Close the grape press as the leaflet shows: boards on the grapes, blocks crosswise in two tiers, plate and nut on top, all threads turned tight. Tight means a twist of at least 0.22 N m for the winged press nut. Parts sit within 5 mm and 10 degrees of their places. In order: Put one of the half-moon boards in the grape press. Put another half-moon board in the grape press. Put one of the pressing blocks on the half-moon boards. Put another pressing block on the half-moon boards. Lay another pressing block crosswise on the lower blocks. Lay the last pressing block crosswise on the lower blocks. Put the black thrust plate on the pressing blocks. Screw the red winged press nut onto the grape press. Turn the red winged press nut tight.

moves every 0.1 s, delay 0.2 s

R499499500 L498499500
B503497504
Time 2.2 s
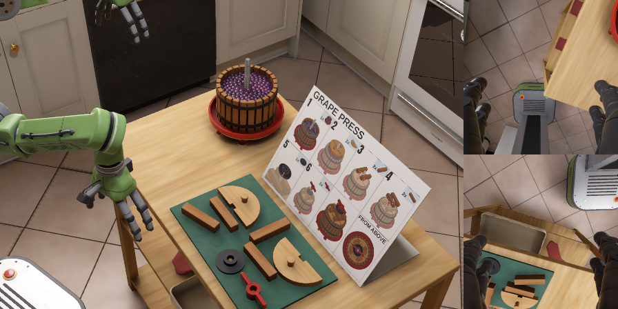C546 R441784480500600500422500562126t518426647i518574647m482574647r482426647e371742506 L428765633500600500578500438126t518574647i518426647m482426647r482574647e360720599

B511488514
B522478528
B531469540
B538462548
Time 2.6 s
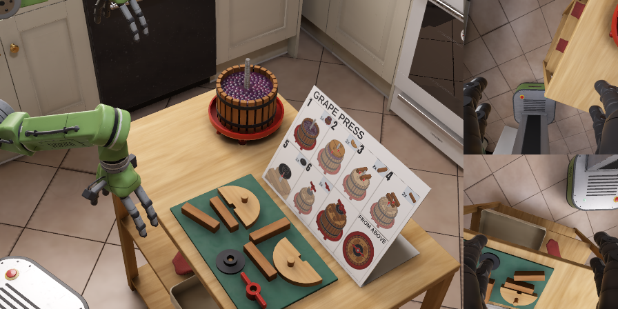C546 R443784483500600500421500561126t518426647i518574647m482574647r482426647e374742507 L427765635500600500579500439126t518574647i518426647m482426647r482574647e362719600

B541459552
B540460551
R497499500 B535465546
B528472537
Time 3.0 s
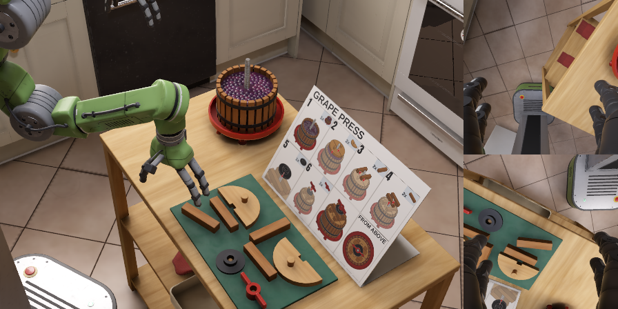C546 R474785506500600500412500548126t518426647i518574647m482574647r482426647e397742517 L434765654500600500588500452126t518574647i518426647m482426647r482574647e372719608

B518482524
B508492510
hold
hold
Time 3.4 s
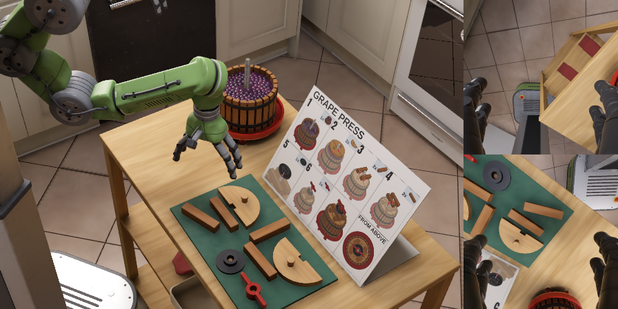C546 R489785523500600499408500539126t518426647i518574647m482574647r482426647e413742528 L436766667500600500592500461126t518574647i518426647m482426647r482574647e378720616

hold
hold
hold
hold
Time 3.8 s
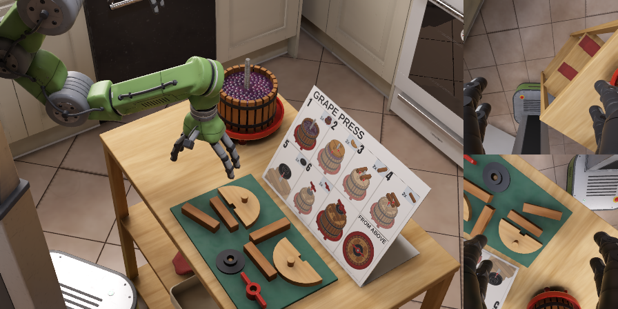C546 R488784522500600500408500539126t518426647i518574647m482574647r482426647e414742528 L434765666500600500592500461126t518574647i518426647m482426647r482574647e379720616

hold
hold
hold
R501502499500506500500t500503500i500498500m500498500r500502500
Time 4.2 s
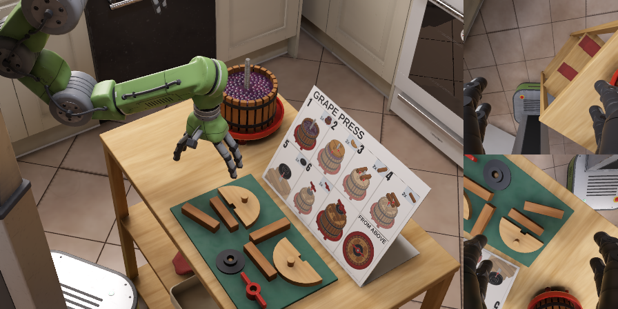C546 R489785523500600500408500539126t518426647i518574647m482574647r482426647e414742528 L436765667500600500592500461126t518574647i518426647m482426647r482574647e379719616

R507506501500513500500t500508500i500492500m500492500r500508500
R514512503500524500500t500512500i500488500m500488500r500512500
R519518504500534500500t500510500i500489500m500489500r500511500
R526524505500540499500t500508500i500489500m500489500r500511500
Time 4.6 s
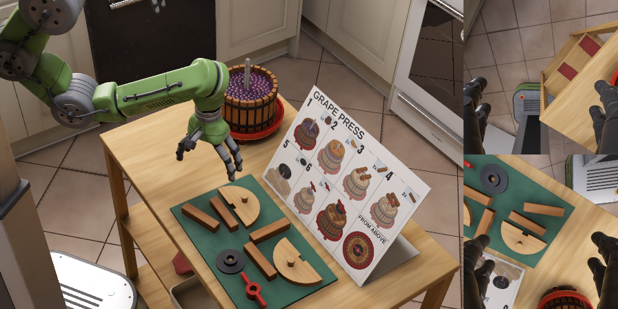C546 R490786523500600500414500551121t518432647i518568647m482568647r482432647e416743528 L435765666500600500592500461126t518574647i518426647m482426647r482574647e379720616

R530527506500541499500t500506500i500489500m500489500r500511500
R532529506500542499500t500505500i500489500m500489500r500511500
R531529506500542499500t500505500i500489500m500489500r500511500
R527525506500541499500t500507500i500489500m500489500r500511500
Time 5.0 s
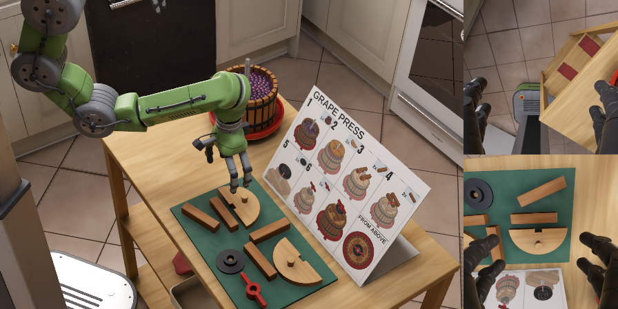C546 R503798525499600500458500591095t518443647i518554647m482554647r482446647e426750528 L436765666500600500592500461126t518574647i518426647m482426647r482574647e379720616

R522520504500538498500t500508500i500489500m500489500r500511500
R514513502500529498500t500509500i500496500m500496500r500504500
R508507501500518498500t500509500i500495500m500495500r500505500
R503503500500509499500t500509500i500496500m500496500r500504500
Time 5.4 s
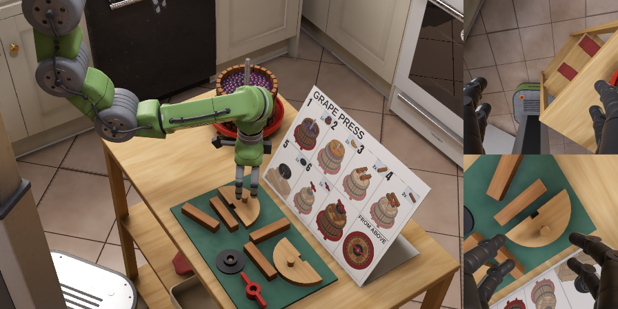C546 R514808528499600500515500599074t518451647i518541647m482541647r482459647e437754528 L436765666500600500592500461126t518574647i518426647m482426647r482574647e379720616

Rt500499500i500499500m500499500r500501500
Rt500506499i500485498m500485498r500515498
Rt500502500i500499500m500499500r500501500
Rt500506499i500493499m500493499r500507499
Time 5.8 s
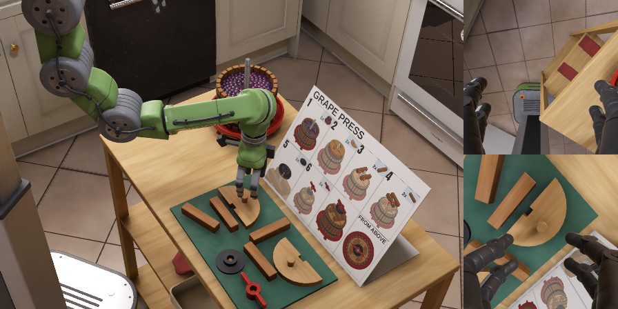C546 R516810528500600500527500596064t518458647i518538647m482538647r482462647e439754528 L435765666500600500592500461126t518574647i518426647m482426647r482574647e379720616

Rt500502500i500506500m500506500r500494500
R498498500t500501500i500504500m500504500r500496500
R497498499
hold
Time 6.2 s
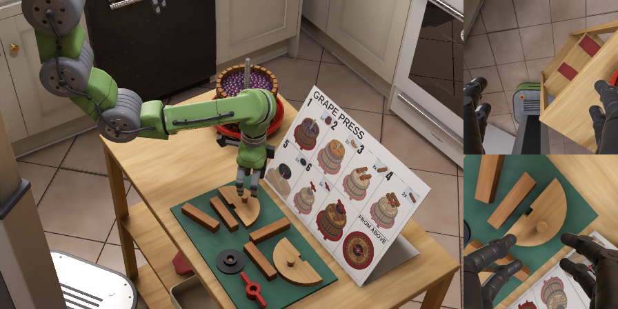C546 R516810528500600500526500596054t518463646i518534646m482534646r482466646e439754528 L435765666500600500592500461126t518574647i518426647m482426647r482574647e379720616

hold
hold
R500505500t500506500i500494500m500494500r500506500
R500512500t500511500i500489500m500489500r500511500
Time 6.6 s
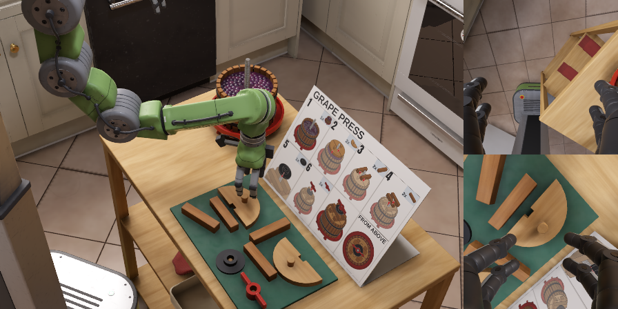C546 R515810528500600500526500596058t518463647i518537647m482537647r482463647e438754528 L435765666500600500592500461126t518574647i518426647m482426647r482574647e379720616

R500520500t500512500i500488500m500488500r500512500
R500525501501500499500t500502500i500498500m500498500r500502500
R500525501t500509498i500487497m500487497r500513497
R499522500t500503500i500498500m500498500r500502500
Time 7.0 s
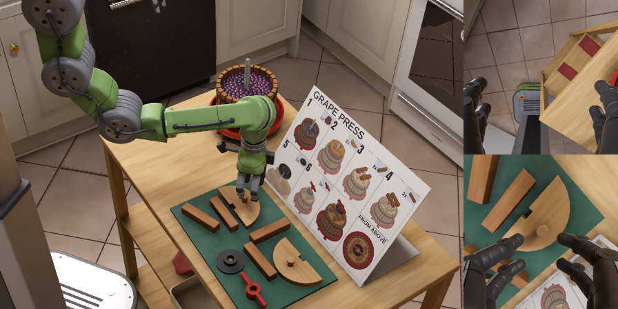C546 R516817528500600500526500596037t518474647i518527647m482527647r482473647e439755528 L435765666500600500592500461126t518574647i518426647m482426647r482574647e379720616

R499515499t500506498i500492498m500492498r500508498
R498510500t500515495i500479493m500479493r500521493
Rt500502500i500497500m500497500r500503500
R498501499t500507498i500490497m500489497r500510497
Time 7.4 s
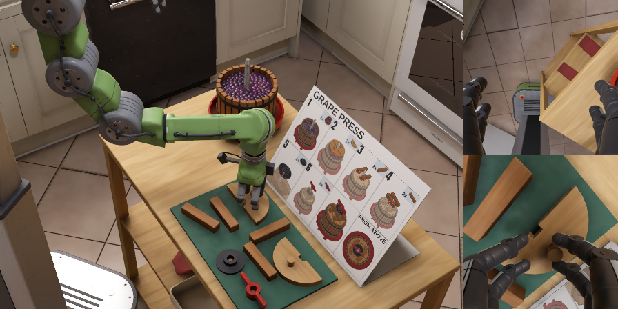C546 R517825528500600500526500596025t518479645i518520645m482521645r482480645e439756528 L436765666500600500592500461126t518574647i518426647m482426647r482574647e379720616

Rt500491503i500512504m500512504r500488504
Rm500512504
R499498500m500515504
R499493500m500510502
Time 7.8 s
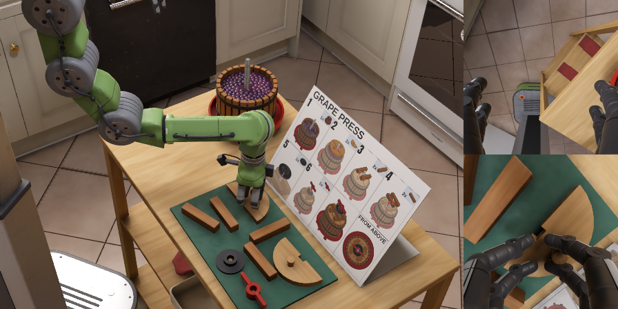C546 R516826528501600500526499596016t518483645i518515644m482514644r482485644e439756528 L435765666500600500592500461126t518574647i518426647m482426647r482574647e379720616

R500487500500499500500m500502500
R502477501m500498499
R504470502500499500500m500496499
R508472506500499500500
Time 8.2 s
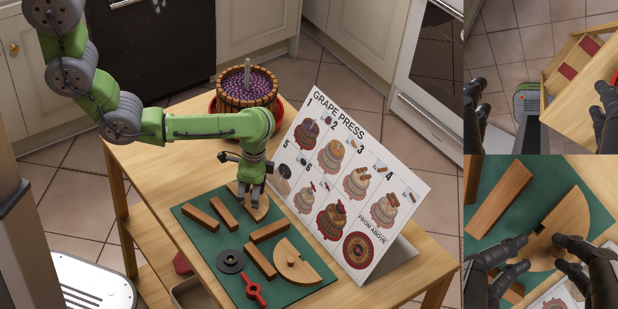C546 R517822528501600500526499597028t518478646i518521646m482526647r482479646e439756528 L435765666500600500592500461126t518574647i518426647m482426647r482574647e379720616

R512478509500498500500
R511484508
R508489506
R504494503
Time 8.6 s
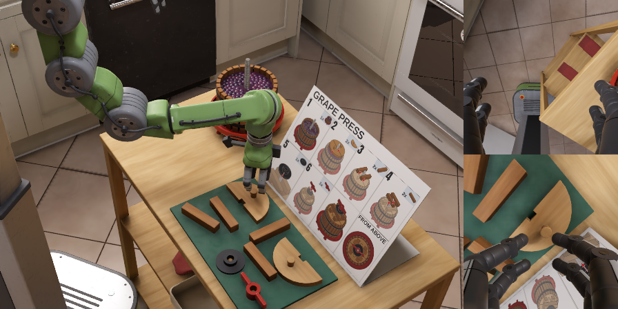C546 R521812531501600500523500597028t518478646i518522646m482522646r482479646e442754529 L435765666500600500592500461126t518574647i518426647m482426647r482574647e379720616

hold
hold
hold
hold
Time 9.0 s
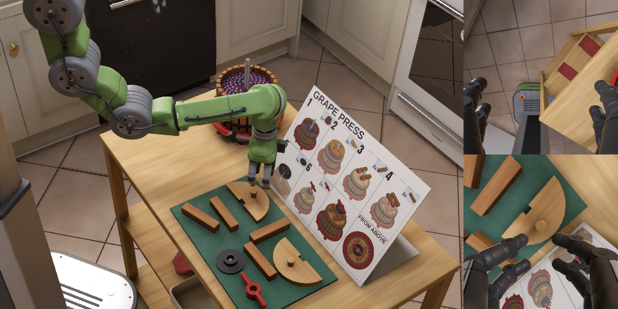C546 R523810533501600500523500597028t518478646i518522646m482522646r482479646e445753529 L436765666500600500592500461126t518574647i518426647m482426647r482574647e379720616

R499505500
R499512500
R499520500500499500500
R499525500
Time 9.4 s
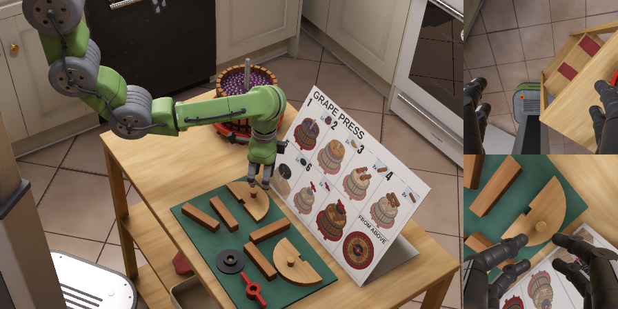C546 R523812533500600500523500597028t518478646i518522646m482522646r482479646e445753529 L435765666500600500592500461126t518574647i518426647m482426647r482574647e379720616

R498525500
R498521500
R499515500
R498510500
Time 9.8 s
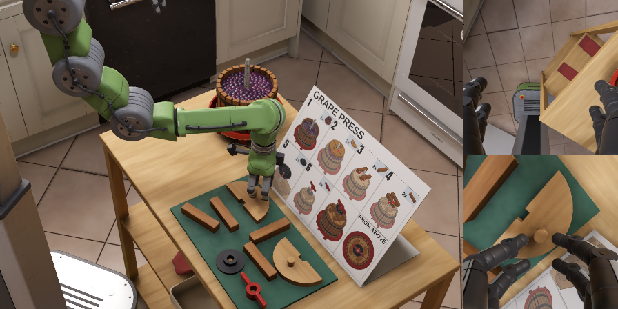C546 R522822533500600500523500597028t518478646i518522646m482522646r482479646e445754529 L436765666500600500592500461126t518574647i518426647m482426647r482574647e379720616

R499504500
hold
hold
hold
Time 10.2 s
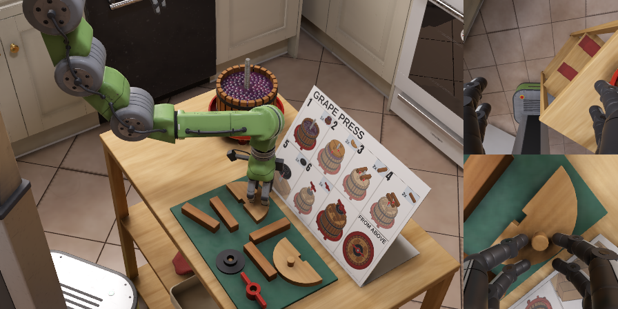C546 R523826533500600500523500597028t518478646i518522646m482522646r482479646e446754530 L435765666500600500592500461126t518574647i518426647m482426647r482574647e379720616

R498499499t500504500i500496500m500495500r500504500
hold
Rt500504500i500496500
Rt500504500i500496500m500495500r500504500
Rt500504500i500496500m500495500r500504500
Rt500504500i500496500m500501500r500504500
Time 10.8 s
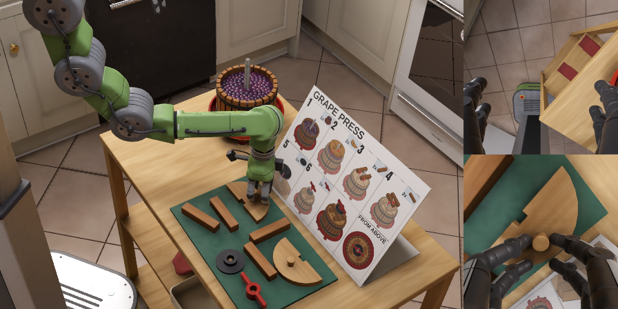C546 R522826533500600500523500597020t518482646i518518646m482518646r482482646e445754529 L435765666500600500592500461126t518574647i518426647m482426647r482574647e379720616

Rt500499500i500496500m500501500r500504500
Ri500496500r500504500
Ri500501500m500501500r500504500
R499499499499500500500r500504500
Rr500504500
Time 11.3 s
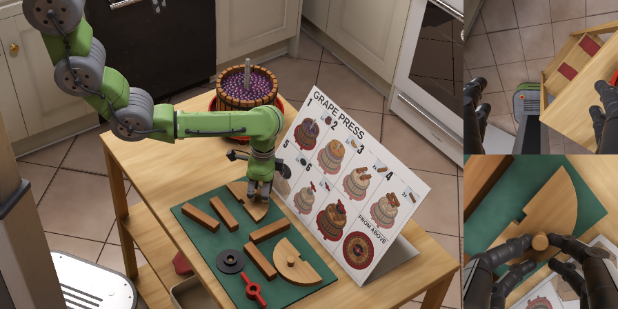C546 R522826533500600500523499597015t518483646i518514647m482517647r482487646e445754529 L435765666500600500592500461126t518574647i518426647m482426647r482574647e379720616

Ri500501500r500504500
Rr500504500
Ri500499500m500499500r500501500
Rt500506498i500491497m500490497r500508496
Rt500512496i500482493m500481493r500515492
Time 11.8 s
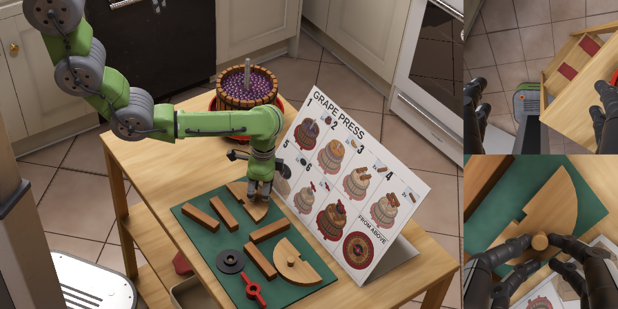C546 R522826533500600499523500597016t518483646i518515646m482518647r482493646e445754530 L435765666500600500592500461126t518574647i518426647m482426647r482574647e379720616

Rt500515494i500478490m500478490r500520489
Rr500515491
R499497500t500515494i500479490m500483492r500516491
R499494500501499500500
R499488500501496500500
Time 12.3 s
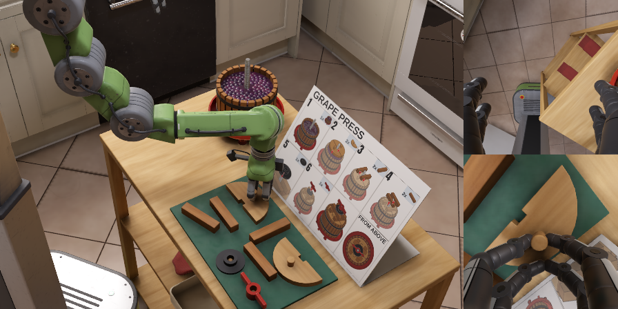C546 R522826533500600500523500597011t518486646i518512646m482510644r482499643e445754530 L436765666500600500592500461126t518574647i518426647m482426647r482574647e379720616

R499481500500491500500
R499474501500486500500
R498469502500480500500
R497469504500473500500
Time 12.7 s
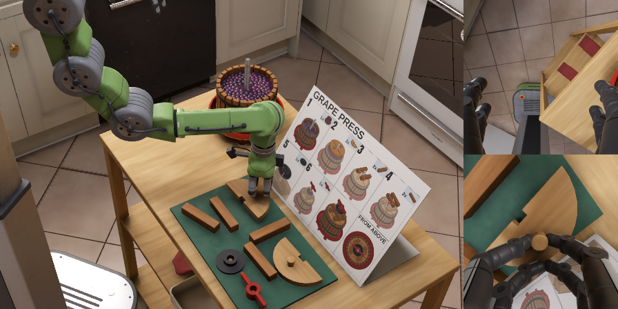C546 R523823533500600500518500598010t518486646i518512646m482510644r482499643e445754530 L436765666500600500592500461126t518574647i518426647m482426647r482574647e379720616

R496474507500467500500
R494477513500463501500
R491477520500460501500
R489477526500458501500
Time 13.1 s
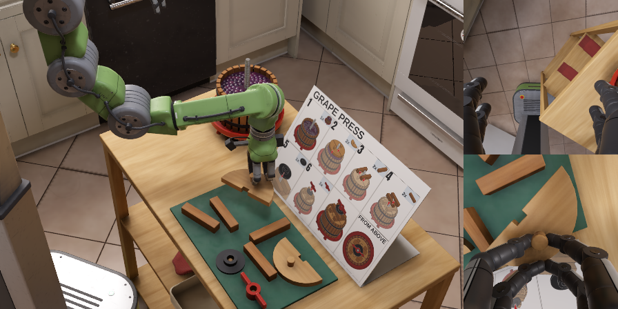C546 R522811534501600500484500599010t518486646i518512646m482510644r482499643e444753530 L435765666500600500592500461126t518574647i518426647m482426647r482574647e379720616

R487475530500457501500
R486474532500457500500
R486475533500458500500
R486477534500458501500
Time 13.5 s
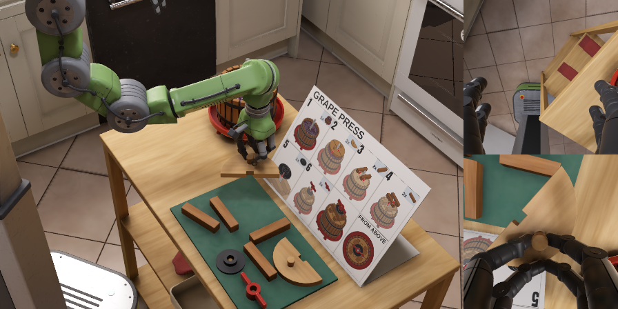C546 R518800546500600500425500566010t518486646i518512646m482510644r482499643e442750533 L436765666500600500592500461126t518574647i518426647m482426647r482574647e379720616

R486480535500458501500
R486483537501457501500
R486486538501457501500
R486490539500458500500
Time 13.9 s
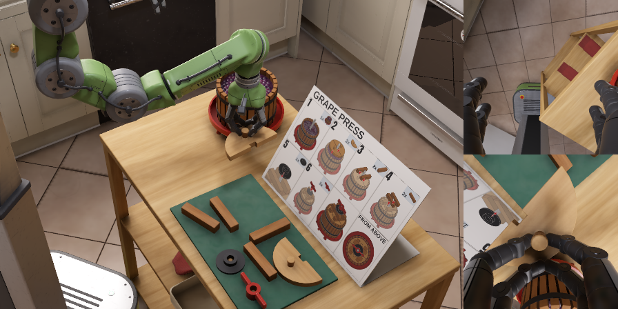C546 R513791559500600500401500517010t518486646i518512646m482510644r482499643e441746537 L435765666500600500592500461126t518574647i518426647m482426647r482574647e379720616

R485493540500458500500
R485496540501458500500
R485498540501458500500
R486500539501461500500
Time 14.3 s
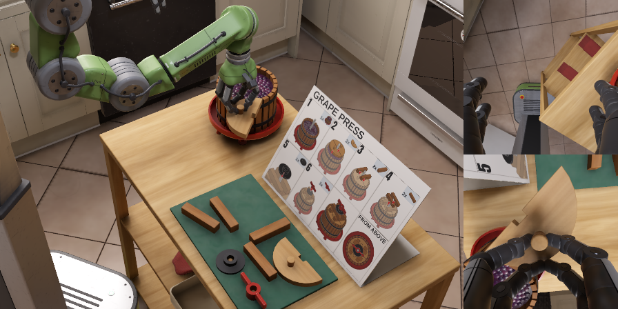C546 R506786578500600499415499448010t518486646i518512646m482510644r482499643e441741542 L436765666500600500592500461126t518574647i518426647m482426647r482574647e379720616

R487502536501465500500
R488503532501471500500
R490502526501477500500
R493500519501483500500
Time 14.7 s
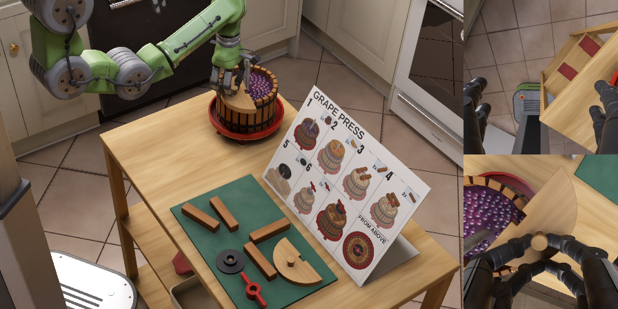C546 R501787595500600499458499409010t518486646i518512646m482510644r482499643e441739549 L435765666500600500592500461126t518574647i518426647m482426647r482574647e379720616

R494500511500489500500
R496499505500495500500
R498499501501498499500
hold
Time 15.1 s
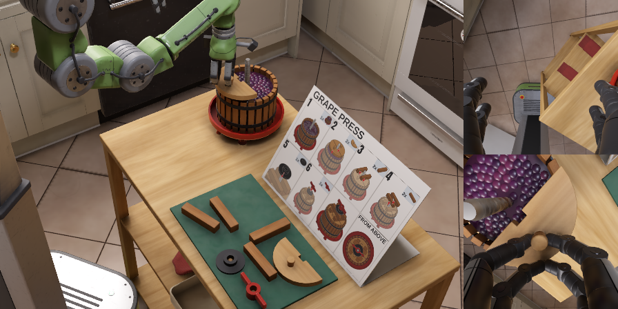C546 R498788604499600499485499401010t518486646i518512646m482510644r482499643e442738553 L436765666500600500592500461126t518574647i518426647m482426647r482574647e379720616

hold
R501499501
R503500503
R507501505499500500500
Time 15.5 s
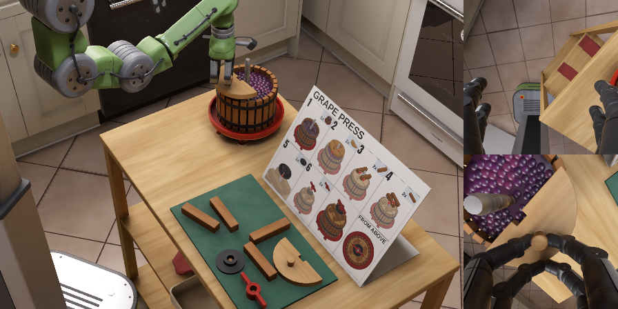C546 R498788605500600499487499401010t518486646i518512646m482510644r482499643e442738553 L435765666500600500592500461126t518574647i518426647m482426647r482574647e379720616

R509502506499499499500
R507503505
R503504503
R500506500
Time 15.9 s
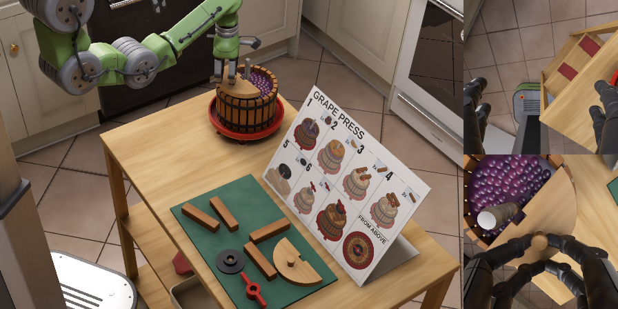C546 R501789607500600498487498401010t518486646i518512646m482510644r482499643e445737556 L435765666500600500592500461126t518574647i518426647m482426647r482574647e379720616

R499507499
R498508499
R498509499
R498509499
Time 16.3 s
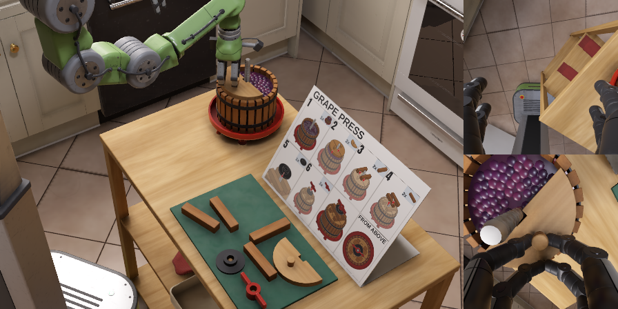C546 R503792608501600498487499401010t518486646i518512646m482510644r482499643e446738556 L435765666500600500592500461126t518574647i518426647m482426647r482574647e379720616

R498510499i500476488
R499503501i500478489
hold
hold
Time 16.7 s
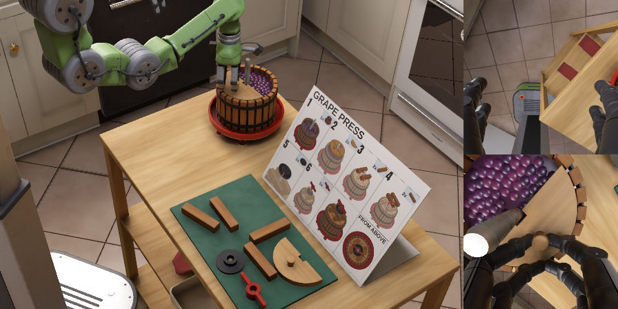C546 R503795608500600498487499401010t518487646i518512646m482510644r482499643e446739556 L435765666500600500592500461126t518574647i518426647m482426647r482574647e379720616

Rt500511495i500483493m500487494r500512494
R498500499t500504498i500494498m500495498r500504498
Rt500499500i500501500m500501500r500499500
Rt500499500i500501500m500501500r500499500
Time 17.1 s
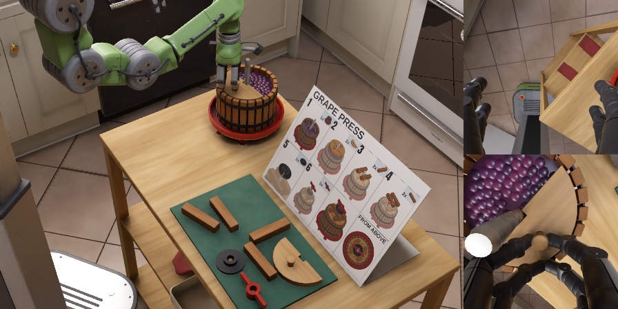C546 R503795608501600498487499401011t518486646i518513646m482510645r482499644e445739556 L435765666500600500592500461126t518574647i518426647m482426647r482574647e379720616

R498500499t500499500i500502500m500502500r500499500
Rt500498500i500502500m500502500r500498500
Rt500494500i500506500m500506500r500492500
R498499499t500491501i500509501m500507501r500484502
R498496499499501500500t500490501i500510500m500507501r500484502
R499491500499502500500t500491501i500508500m500505501r500488502
R499481500500506500500t500498500i500502500m500503501
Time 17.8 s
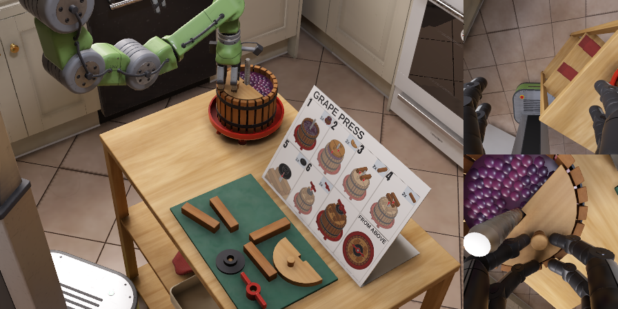C546 R502795608501600498487498401026t518479646i518520646m482518645r482487645e445739556 L435765666500600500592500461126t518574647i518426647m482426647r482574647e379720616

R499473499501510500500t500503500i500498500m500502501
R499468498500514500500t500505500
R500467496500519500500
R501473492500524500500
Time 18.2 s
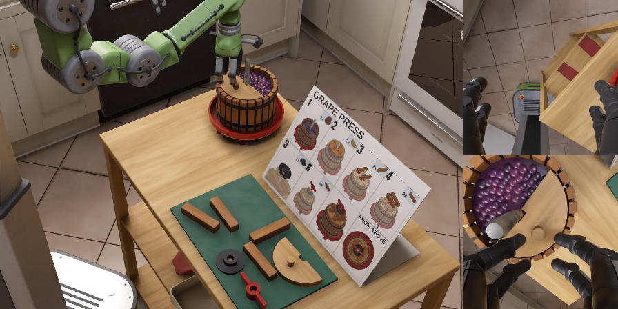C546 R502786608501600498476499403032t518476646i518523646m482521646r482479646e446737556 L436765666500600500592500461126t518574647i518426647m482426647r482574647e379720616

R502481486500528500500
R504490479499533500500
R506497472500537501500
R509504463500541500500
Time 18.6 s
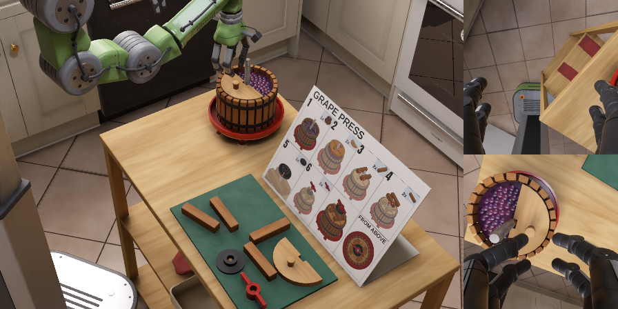C546 R503776603500600499441499419028t518478646i518522646m482522647r482479646e447733556 L435765666500600500592500461126t518574647i518426647m482426647r482574647e379720616

R510508457499543500500
R510510455500543500500
R511511455500543500500
R510512455499544500500
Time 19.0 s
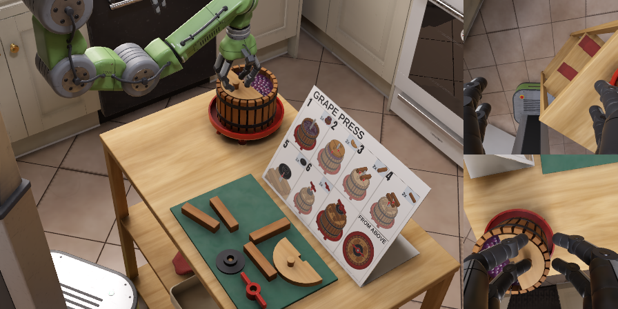C546 R508778587499600499405499468028t518478646i518522646m482522647r482479646e446737549 L436765666500600500592500461126t518574647i518426647m482426647r482574647e379720616

R511512456499544500500
R511512456499543500500
R511511455499543500500
R510511455499544499500
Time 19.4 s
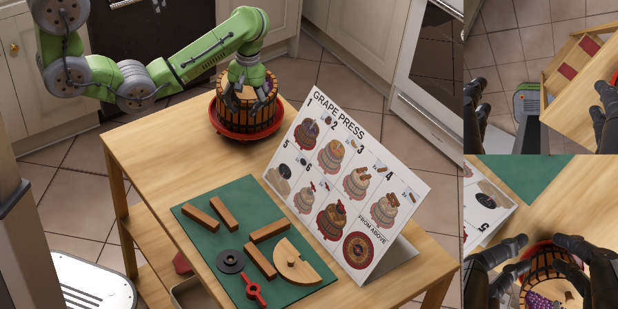C546 R512783570499600500403499526028t518478646i518522646m482522647r482479646e445743541 L435765666500600500592500461126t518574647i518426647m482426647r482574647e379720616

R510512455499544499500
R511511455499543499500
R511511455500543500500
R510511455500544500500
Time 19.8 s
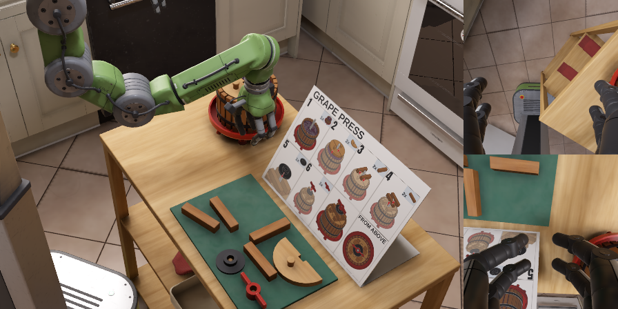C546 R518789551499600500439499580028t518478646i518522646m482522647r482479646e446748535 L435765666500600500592500461126t518574647i518426647m482426647r482574647e379720616

R510511455499544499500
R511510455499544499500
R511510455499544500500
R510511455499544500500
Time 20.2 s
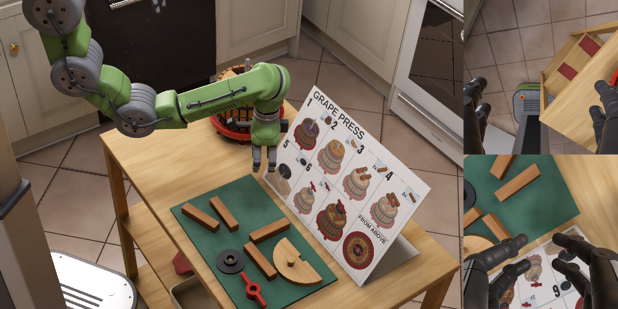C546 R523795529500600501509499600028t518478646i518522646m482522647r482479646e448751529 L436765666500600500592500461126t518574647i518426647m482426647r482574647e379720616

R510511456499543499500
R510511456499543499500
R510511455499542499500
R511511455499538499500
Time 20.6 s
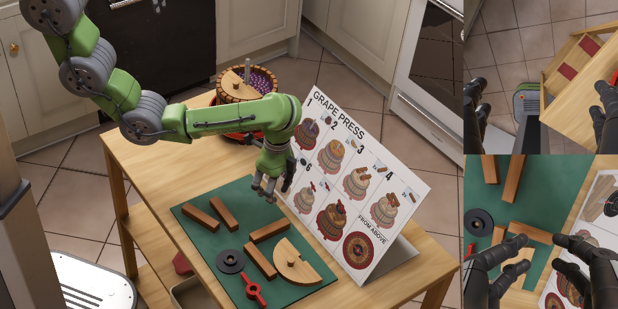C546 R529800510500600501568500573028t518478646i518522646m482522647r482479646e453751523 L435765666500600500592500461126t518574647i518426647m482426647r482574647e379720616

R511511456499534500500
R510510457499529500500
R510510458499524499500
R508509464500519499500
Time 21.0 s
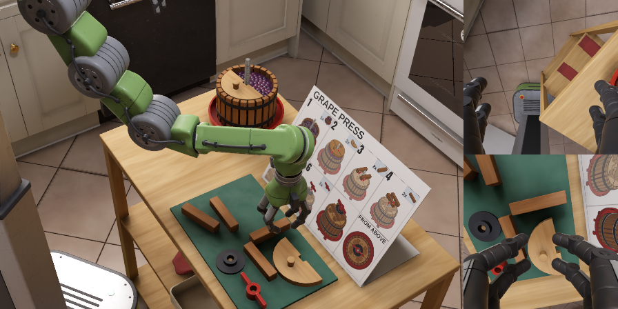C546 R534806490499600500596501526028t518478646i518522646m482522647r482479646e460747515 L435765666500600500592500461126t518574647i518426647m482426647r482574647e379720616

R506506472500515499500
R504503481499510499500
R502502489499506499500
hold
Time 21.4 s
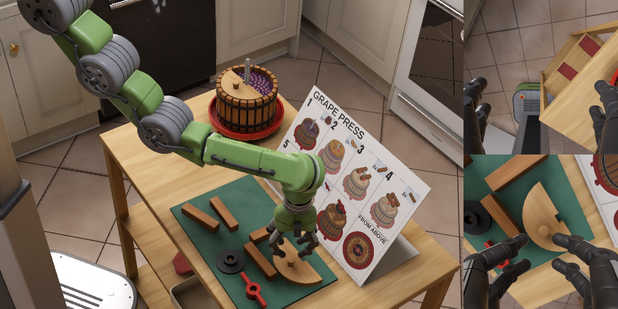C546 R537809476499600500600501499028t518478646i518522646m482522647r482479646e467741507 L436765666500600500592500461126t518574647i518426647m482426647r482574647e379720616

hold
hold
R499499499
hold
